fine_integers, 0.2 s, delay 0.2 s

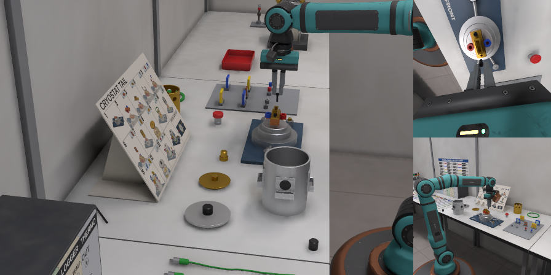R 440 -279 158, 0 1 -100, 94 -35 0, 9. Camera 953 1374 827, -16 -89 -44, -99 17 1
44021,-27871,15758,-25737,-17852,-134,874

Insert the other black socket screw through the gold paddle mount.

44101,-27670,14616,-25721,-17840,-175,0
